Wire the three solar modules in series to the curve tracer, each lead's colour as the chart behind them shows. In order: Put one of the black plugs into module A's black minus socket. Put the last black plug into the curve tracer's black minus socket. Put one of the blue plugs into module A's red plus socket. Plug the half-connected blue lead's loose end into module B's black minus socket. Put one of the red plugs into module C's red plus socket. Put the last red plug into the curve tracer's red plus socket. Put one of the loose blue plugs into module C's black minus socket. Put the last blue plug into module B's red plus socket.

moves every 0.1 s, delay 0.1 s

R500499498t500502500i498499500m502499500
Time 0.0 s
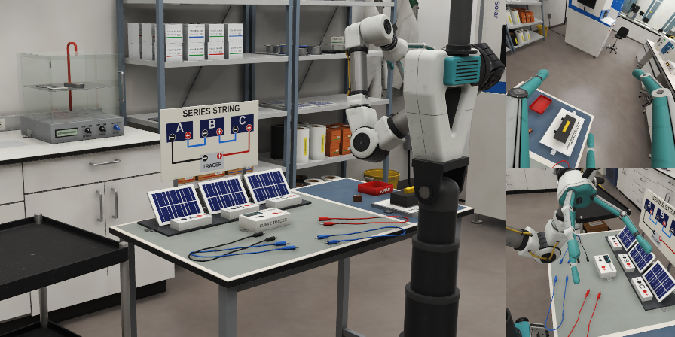C513 R637549856557551564569514428175t500404700i583548700m417548700e589596779

Rt500507500i493496501m507496501
Rt500525505i477487506m523487506
Rt500530506i474485506m526485506
Rt500530505i474485505m526485505
Rt500530502i474485502m526485502
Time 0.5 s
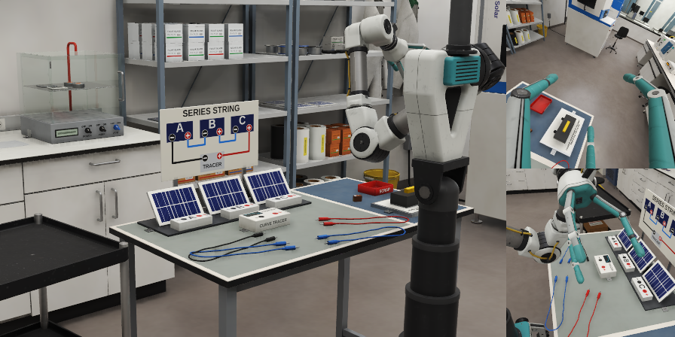C513 R637549856557551564569513428133t500427704i563536705m437536705e589596779

Rt500530500i474485500m526485500
Rt500528498i476486498m524486498
Rt500520496i483490497m517490497
Rt500514496i488493496m512493496
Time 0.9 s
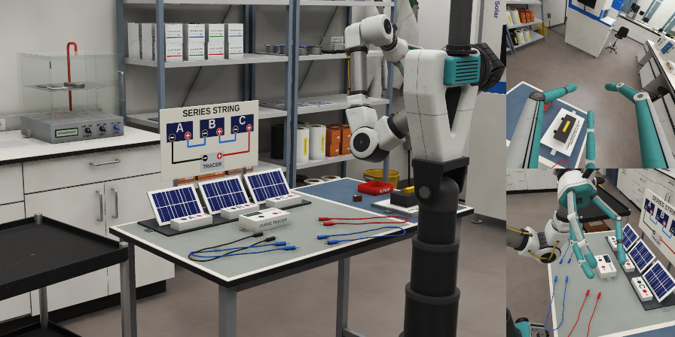C513 R637549856557551564569513428058t500466705i531518706m469518706e589596779

Rt500510496i491495496m509495496
Rt500506497i493496496m507496496
hold
hold
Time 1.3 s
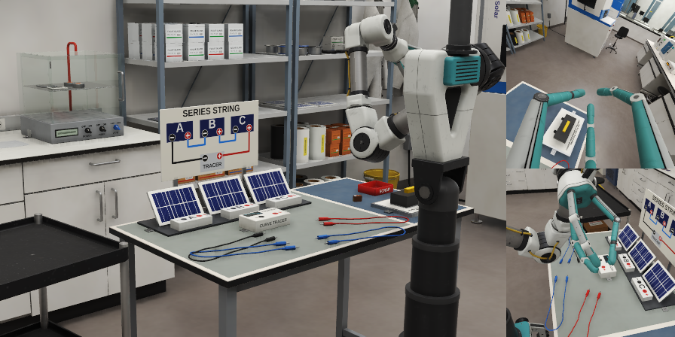C513 R637549856557551564569513428026t500482700i517510701m483510701e589596779

hold
hold
R500498498
R500497497
R500497496
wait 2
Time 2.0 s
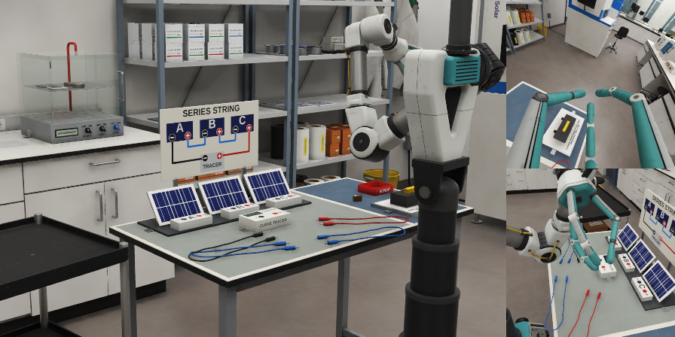C513 R637549855557551564569513428023t500483699i515509700m485509700e589596779

hold
hold
B501507500
B502521500
B503537500
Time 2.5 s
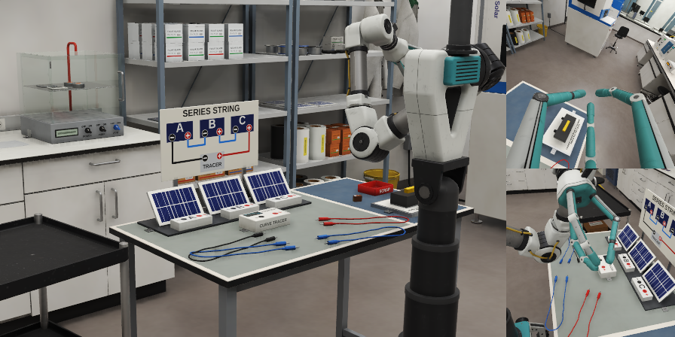C513 R636550855557551564568513428023t500483699i515509700m485509700e588596778

B503549500
B504556501
B504557501
B504552500
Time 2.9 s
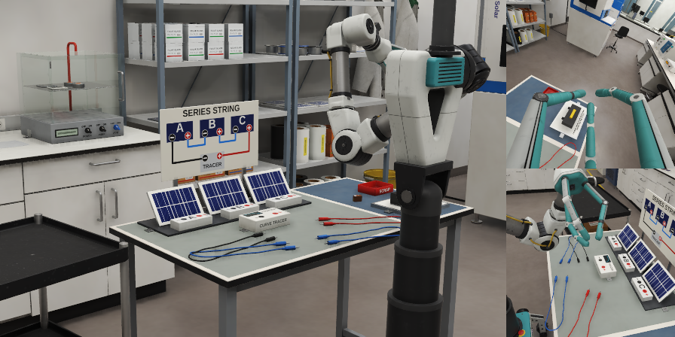C513 R618549839557551565569514429023t500483699i515509700m485509700e572596764

B503542500
B502528500
B501512500
hold
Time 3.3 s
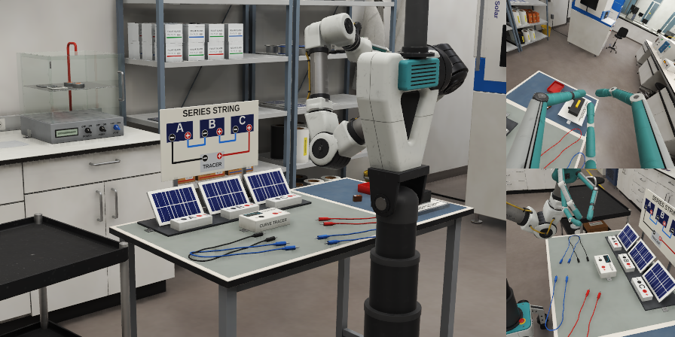C513 R603548827558550565569513429023t500483699i515509700m485509700e559596753

hold
hold
hold
hold
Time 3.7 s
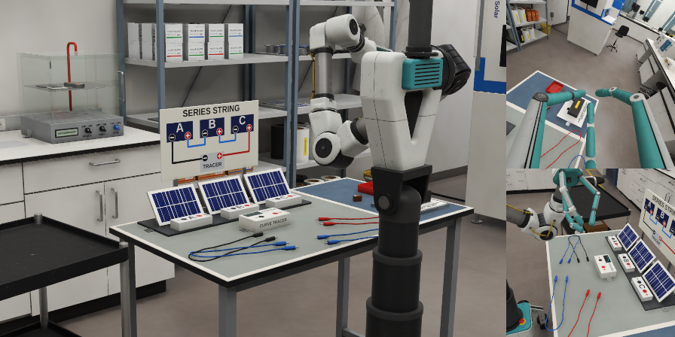C513 R608549831557551564568513428023t500483699i515509700m485509700e559596754

hold
hold
hold
hold
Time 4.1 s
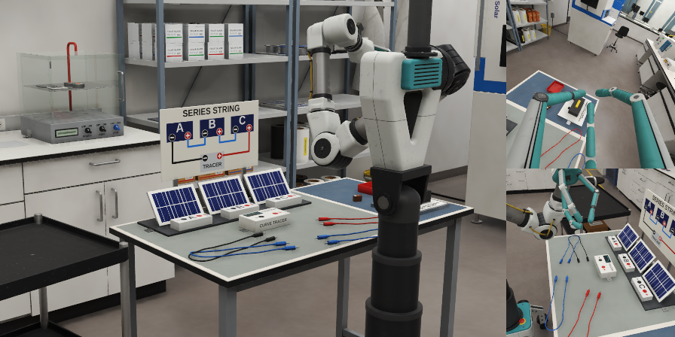C513 R605549829557551564569513429023t500483699i515509700m485509700e558596753

hold
hold
hold
hold
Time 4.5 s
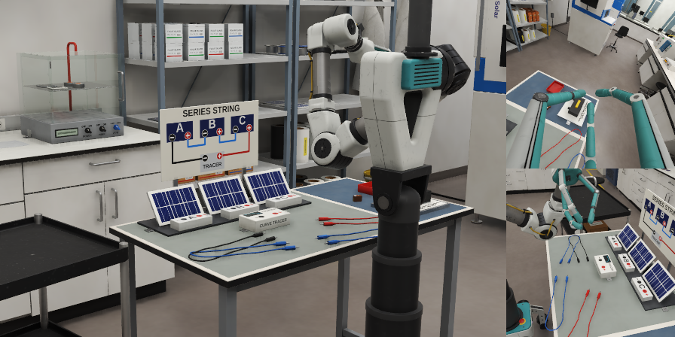C513 R606549829557551564569513429023t500483699i515509700m485509700e558596753

R496499500500499500500
R488499503500497499500e501501500
R477500508500494498500e502503499
R464501512499490496500e504504499
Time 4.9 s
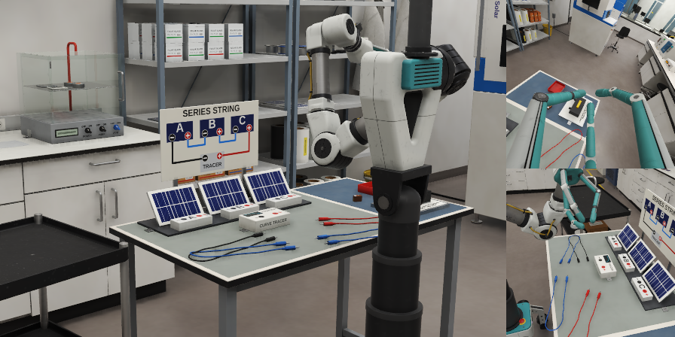C513 R604549830556551565570513430023t500483699i515509700m485509700e558596753

R451504516498486495500e504505498
R437508518497483494500e504506497
R424514517496480492500e505508496
R411523514494478491500e506509495
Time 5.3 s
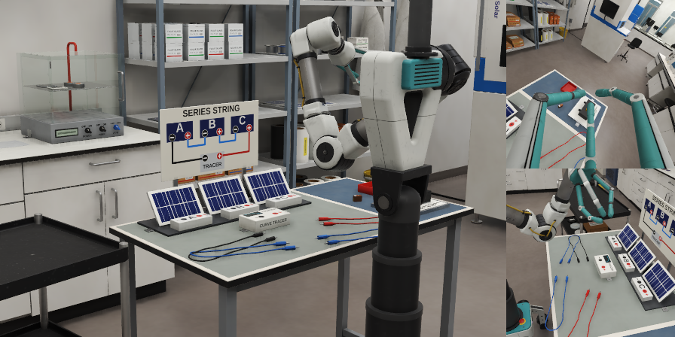C513 R582552838546549574583505445023t500483699i515509700m485509700e560598752

R401534508492475489500e507510494
R394547500490474487500e508511493
R391563490487473485500e509513492
R391580478484472482500e510514491
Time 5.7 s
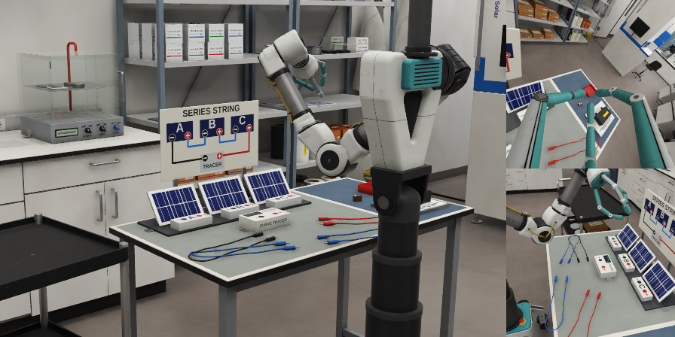C513 R550564841534551579594489467023t500482699i515509700m485509700e561601750

R395594465482471479500e510513490
R399597451480467475500e506509491
R401586440478460471500e498501494
R402563433478452468500e489491499
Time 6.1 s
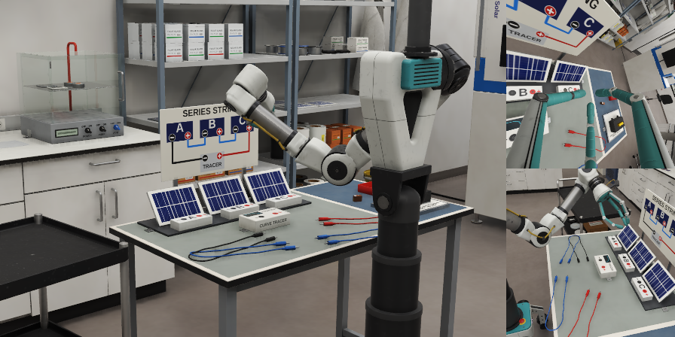C513 R512596829521560577591460506023t500482699i515509700m485509700e564605746

R405541427480444465500e481481502
R410526423482439463500e477475504
R420522419484437461500e476472504
R434523419486437459500e476471504
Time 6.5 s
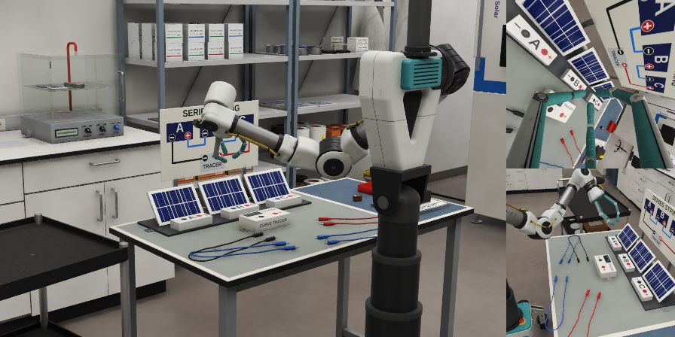C513 R478612804503572569543437565023t500482699i515509700m485509700e559600746

R449526421488438458500e477470504
R463528426489439456500e478470503
R478530433491442455500e479469503
R491531443491445455500e480469503
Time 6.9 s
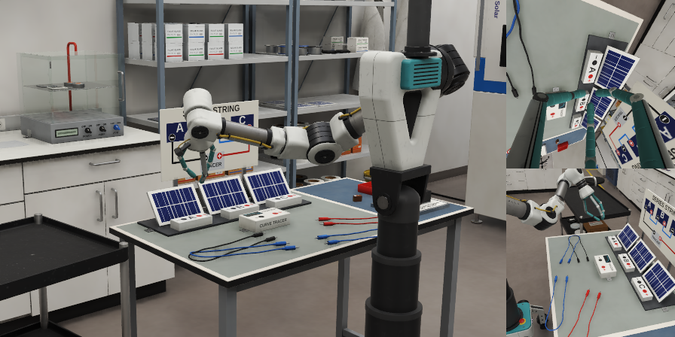C513 R461623777498582558457447573023t500482699i515509700m485509700e550590747

R502531454491449456500e481469503
R511529466491454457500e483470502
R518526477491459458500e484470500
R523522486491464459500e486471499
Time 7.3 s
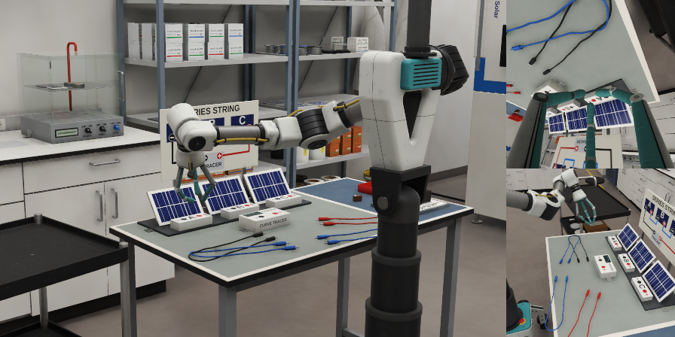C513 R463635760513585552404498527023t500482699i515509700m485509700e542577748

R526517494490468461500e487472499
R528512500489472464500e488475499
R528507505489476467500e490475499
R527504508489480470500e491477498
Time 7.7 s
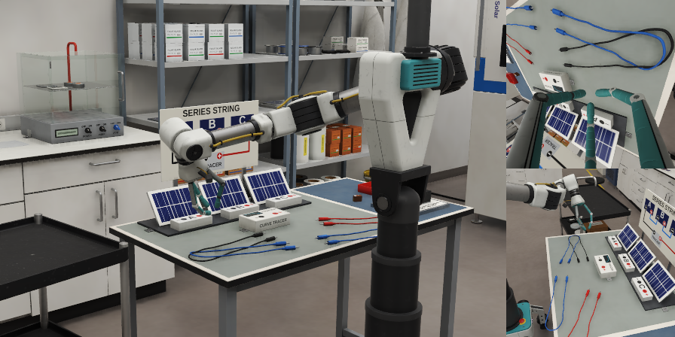C513 R474641760532581550410542489023t500482699i515509700m485509700e538568748

R525500511489484473500e492479497
R523498511490487477500e492481498
R520495511490489480500e494483498
R517494510491491483500e495486497
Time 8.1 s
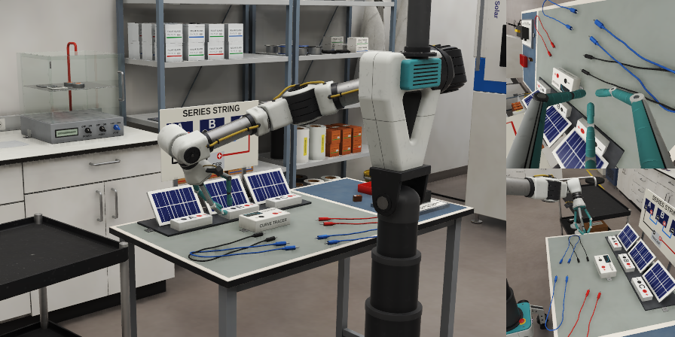C513 R482641763545575548428562470023t500482699i515509700m485509700e537563748

R514493509492494486500e496489495
R512494507494495489500e496491496
R509494506495497492500e498493497
R507496504497498495500e498495498
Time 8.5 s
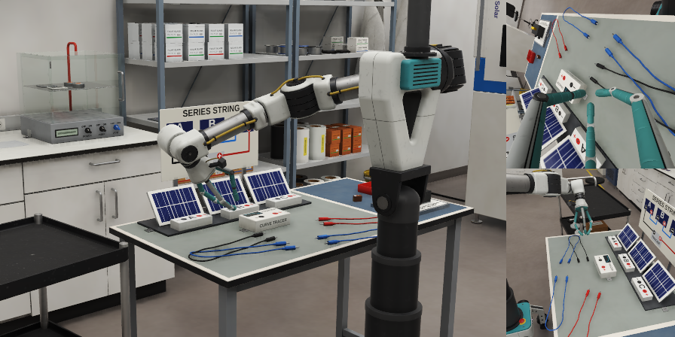C513 R487638766553572545441570459023t500482699i515509700m485509700e535558747

R504497502498499497500
hold
hold
hold
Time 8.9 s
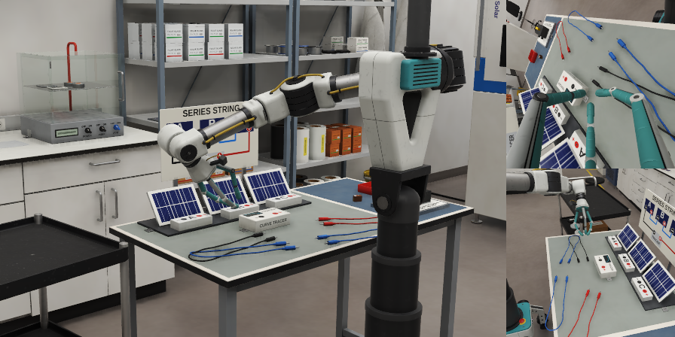C513 R488638767556571544445571456023t500482699i515509700m485509700e535556747

hold
hold
R502499499
hold
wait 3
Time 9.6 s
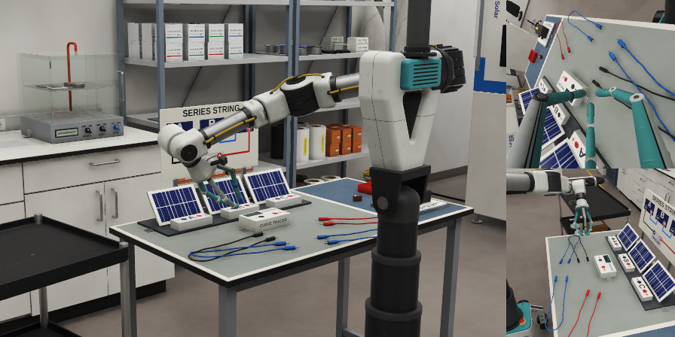C513 R488638767555571544445571456023t500482699i515509700m485509700e535556747

R505507501500499500500
R509517504500497500500
R516530507500495500500
R520539510500494500500
R523544512500493500500
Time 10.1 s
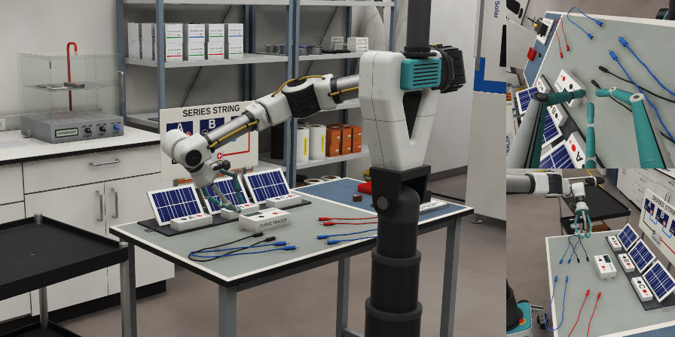C513 R490643769554571545446571454023t500482699i515509700m485509700e536559750

R523544513500493500500e514519517
R523541515e514517515
R522535517
R518527514500499501500
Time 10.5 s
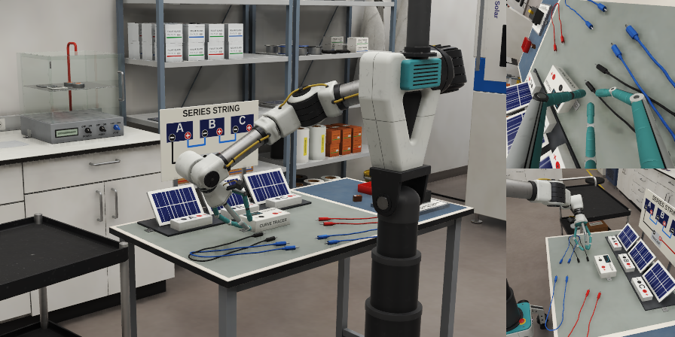C513 R498658774551570550450571451023t500482699i515509700m485509700e541565757

R512519510
R507512506
R505508503
hold
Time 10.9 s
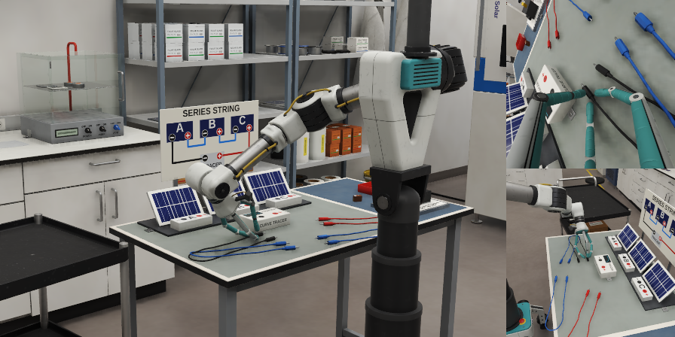C513 R503666778550571550450571450019t500482699i514505698m486505698e545569760

Ri501505502m499505502
Ri502507502m498507502
Ri503509503m497508503
Ri504510503m497509503
Ri484495496m517495496
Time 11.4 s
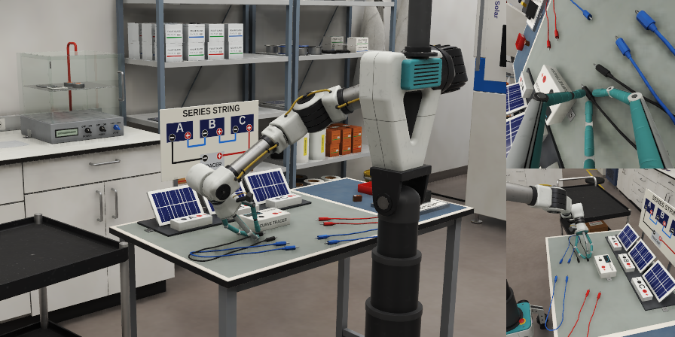C513 R503667779550571550450571450017t500482699i513503698m487503698e545569760

Ri479494494m521494494
Ri481495495m518495495
Ri486500497m513501497
Ri486501497
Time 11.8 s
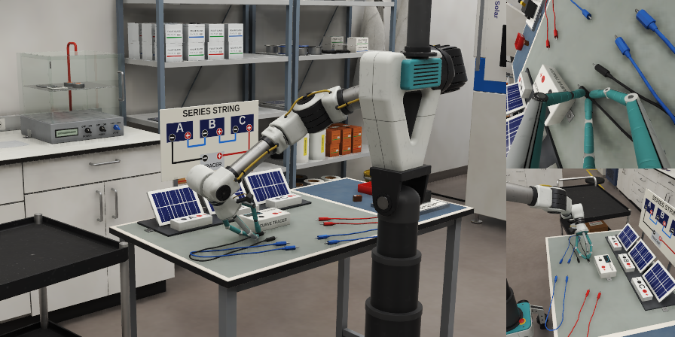C513 R503668779550571550450571450010t500482700i507500697m492500698e545570760

Rt500502500
Rt500503500
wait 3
R500496499
R500490500
R496478501
R493467502t500498500
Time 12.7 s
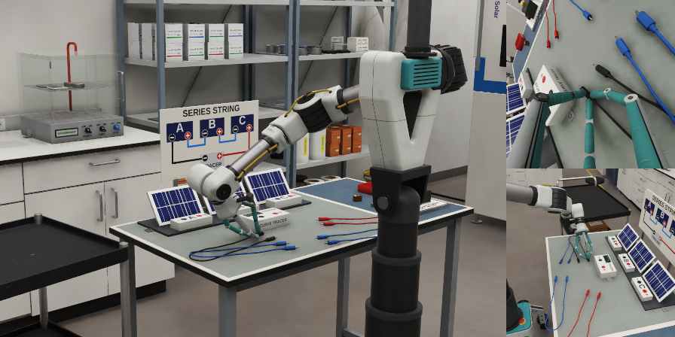C513 R503666779550571550450570450008t500484700i507502698m492502698e545568762

R491463501t500498500e495478506
R491466501e494479503
R494477500500500499500
hold
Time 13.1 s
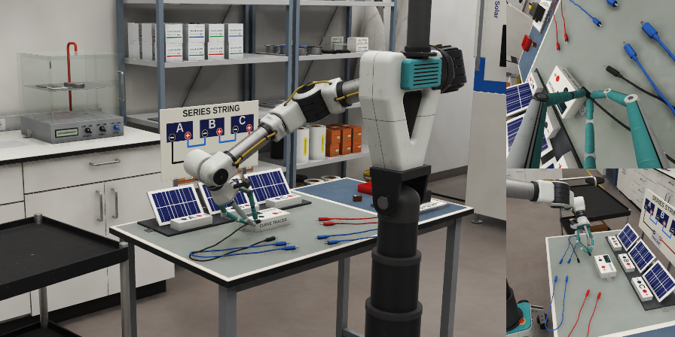C513 R500655780549571550449570450010t500482700i507502698m492502698e544561764

hold
R500498499
hold
hold
hold
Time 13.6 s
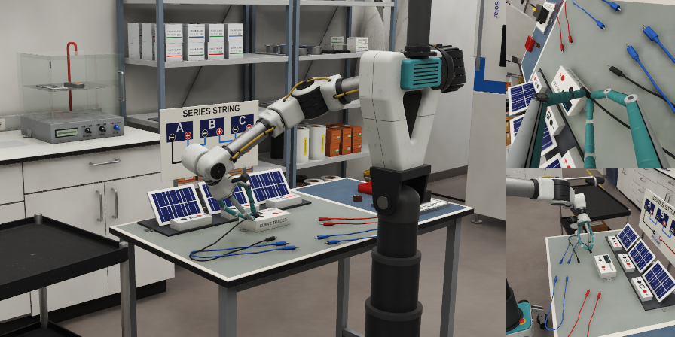C513 R500653780550571550450571450010t500482700i507502698m492502698e544560764

hold
R499499499
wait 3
R494494501499504507500
R487490505497508515500
